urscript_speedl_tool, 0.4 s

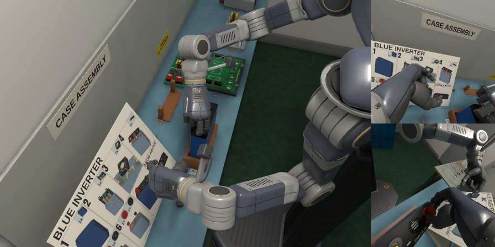R 59 750 578, -1 100 0, 10 0 -99, 18, tips 15 31 124, 24 65 125, 6 63 125, -10 41 57, -21 41 52. L -34 699 416, 2 65 76, 100 0 -3, 32, tips 15 -14 124, 15 -79 126, 6 -44 74, -10 -40 66, -22 -39 60. Base. Camera 950, 2 79 62, 100 -2 0

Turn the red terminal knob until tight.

speedl(in_tool([0.003, 0.000, 0.001, 0.01, 0.01, 1.92]), a=5) # right
rq_move(246) # right
set_thumb([0.003, 0.002, 0.000]) # right
set_index([0.000, 0.000, 0.000]) # right
set_middle([0.000, 0.000, 0.000]) # right
set_ring([-0.001, 0.003, -0.002]) # right
set_little([-0.001, 0.003, -0.003]) # right
speedl(in_tool([0.001, 0.001, 0.000, 0.00, 0.00, 0.00]), a=5) # left
rq_move(169) # left
set_thumb([0.000, 0.000, 0.000]) # left
set_index([0.000, 0.000, 0.000]) # left
set_middle([0.000, 0.000, 0.000]) # left
set_ring([0.000, 0.000, 0.000]) # left
set_little([0.000, 0.000, 0.000]) # left
set_base([0.000, 0.000, 0.000])
